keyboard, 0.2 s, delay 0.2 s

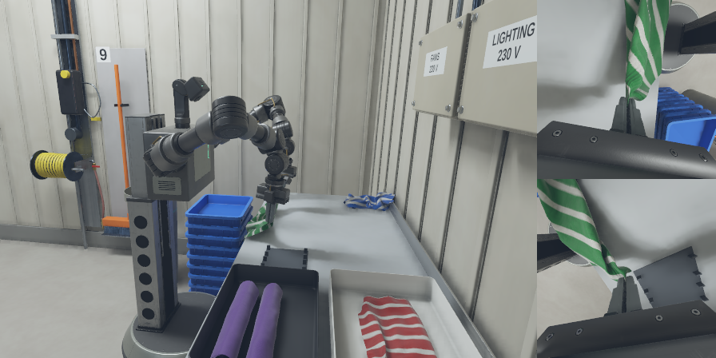R 11 452 1168, -11 99 2, 91 11 -40, 3. L 69 461 1574, -11 99 2, -91 -10 40, 3. Base. Camera 558, 0 25 97, 100 -1 0

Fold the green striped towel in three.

R> d21 f1 s2 l2 z2 L> d23 f2 s3 l2 x3
